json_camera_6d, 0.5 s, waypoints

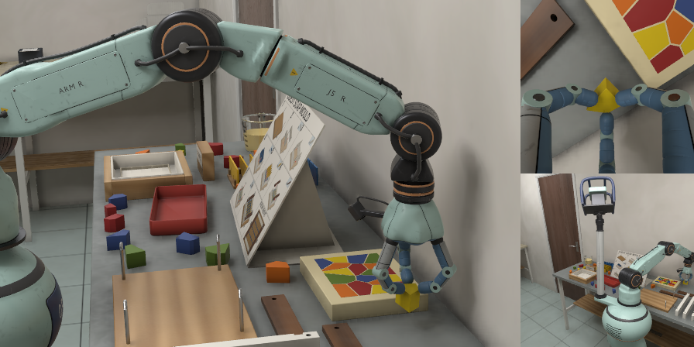R 230 178 1315, 2 95 31, 85 -18 49, 25, tips 0 -21 132, 17 10 133, -18 10 133. Base. Camera 586, -3 -96 -26
{"arm": {"position": [0.230, 0.178, 1.315], "rotation": [-0.521, -0.250, 0.816, 0.853, -0.177, 0.490], "gripper": 0.025, "thumb": [0.000, -0.021, 0.132], "index": [0.017, 0.010, 0.133], "middle": [-0.018, 0.010, 0.133]}, "base": [0.000, 0.000, 0.000]}

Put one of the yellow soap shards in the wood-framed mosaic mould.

{"arm": {"position": [0.181, 0.124, 1.347], "rotation": [-0.521, -0.251, 0.816, 0.853, -0.176, 0.491], "gripper": 0.010, "thumb": [0.000, -0.019, 0.131], "index": [0.013, 0.008, 0.131], "middle": [-0.015, 0.009, 0.131]}, "base": [0.000, 0.000, 0.000]}
